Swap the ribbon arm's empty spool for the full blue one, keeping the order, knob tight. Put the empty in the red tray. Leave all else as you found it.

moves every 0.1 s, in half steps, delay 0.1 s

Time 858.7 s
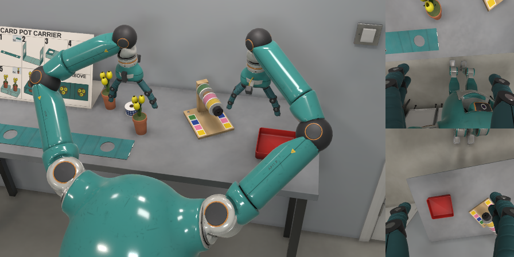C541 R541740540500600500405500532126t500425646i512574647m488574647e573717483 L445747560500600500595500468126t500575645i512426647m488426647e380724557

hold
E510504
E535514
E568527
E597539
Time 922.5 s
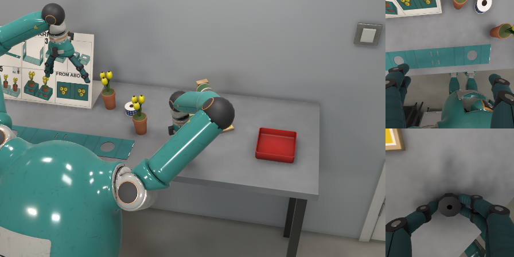C541 R483814568499600500535500406034t500472645i512523646m488523646e512719508 L385747596500600500595500468126t500575645i512426647m488426647e319723593

Rt500478500i500524500m500523500
Rt500484500
Rt500492500i500511500m500511500
hold
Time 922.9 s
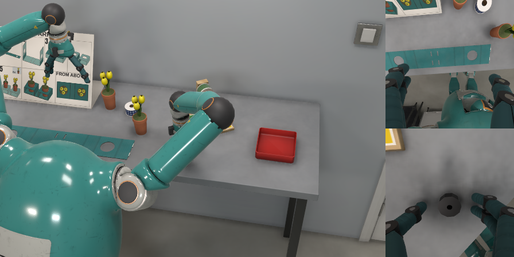C541 R483814568499600500535500406076t500452645i512545647m488545646e512719508 L385747596500600500595500468126t500575645i512426647m488426647e319723593

hold
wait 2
R500468500503502503500e515506479
R501440498507504504500e526510457
R510440498515510507500
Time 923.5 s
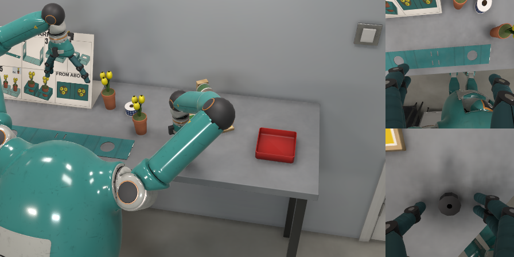C541 R483811568499600501534501406079t500451645i512547647m488547647e513720507 L385747596500600500595500468126t500575645i512426647m488426647e319723593

R517456498521516510500
R526466503524518512500
R532474506524516512500
R533478507524516512500
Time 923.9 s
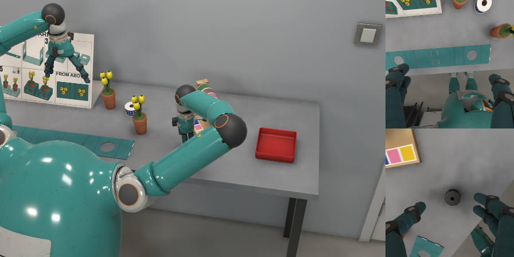C541 R486800568493599516524517404079t500451645i512547647m488547647e521725493 L385747596500600500595500468126t500575645i512426647m488426647e319724593

R532482506523518514500
R530486504523516516500
R527488505524512518500
R526490503523512519500
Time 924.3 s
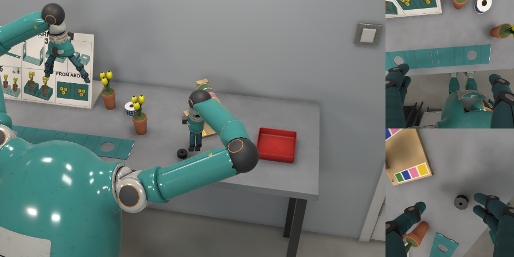C541 R493796570486593534510536407079t500451645i512547647m488547647e528736480 L385747596500600500595500468126t500575645i512426647m488426647e319724593

R527490502522510521500
R529490503522510521500
R529490503522510521500
R527492505522510521500e502556457
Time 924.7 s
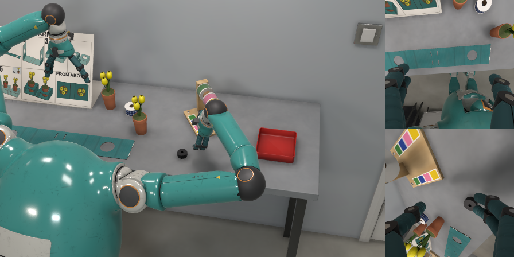C541 R499793571475582551495551414079t500451645i512547647m488547647e532751469 L385747596500600500595500468126t500575645i512426647m488426647e319724593

R529494506522510521500
R529494506522510521500
R528494507522510521500
R526494509523510522500
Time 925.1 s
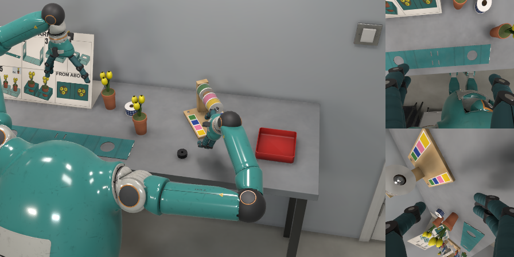C541 R505791572468568566480563425079t500451645i512547647m488547647e532764461 L385747596500600500595500468126t500575645i512426647m488426647e319723593

R525496508523510522500
R524498509520510522500
R522498511522510521500
R521498512522510521500
